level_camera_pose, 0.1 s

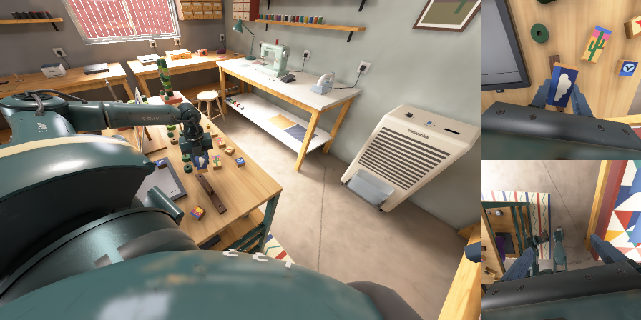R 375 245 33, 0 100 0, 77 0 -64, 110. L -158 454 458, 2 100 -1, 96 -1 29, 39. Base. Head 39 44. Camera 564, 0 69 72, 100 0 0
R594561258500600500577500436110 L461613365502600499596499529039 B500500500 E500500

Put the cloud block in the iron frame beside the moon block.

L444615365501600500592500540030
